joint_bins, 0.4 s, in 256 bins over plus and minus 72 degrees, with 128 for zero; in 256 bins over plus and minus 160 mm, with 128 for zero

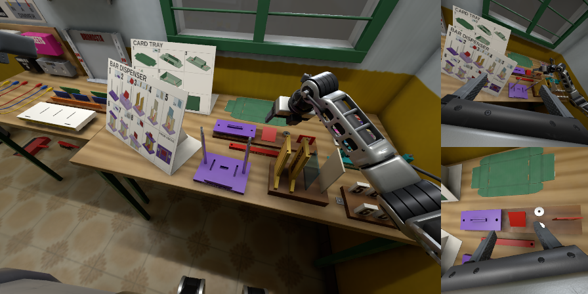R joints 49 21 -39 82 -143 81 30, 606 -142 139, 47 16 -87, 10 -99 -13, 78. L joints 16 59 51 137 -79 100 30, 319 315 446, 77 -41 -50, -33 -91 24, 110. Torso joints 437. Base. Camera 118 10 527, 65 8 -75, 12 -99 0

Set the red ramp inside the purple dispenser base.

150 107 110 71 128 120 135 181 128 128 128 128 128 128 128 255 129 128 128 128
